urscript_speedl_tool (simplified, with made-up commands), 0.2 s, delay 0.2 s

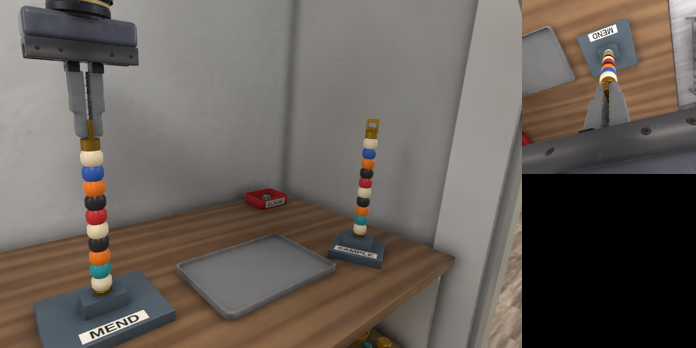R -205 50 400, 0 100 0, -78 0 -62, 5. Base. Camera 314, 1 24 97, 100 -4 0

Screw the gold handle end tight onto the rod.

speedl(in_tool([-0.001, -0.001, -0.002, 0.02, 0.00, 1.76]), a=5)
rq_move(255)
set_base([0.000, 0.000, 0.00])
